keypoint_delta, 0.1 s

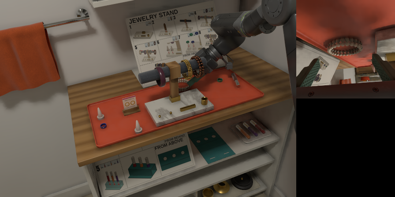R 108 517 897, -76 64 -5, 7 0 -100, 99. Base. Camera 569, -6 56 83, 99 11 0

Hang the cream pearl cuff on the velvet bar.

R483516499500499501499499501 B500500500
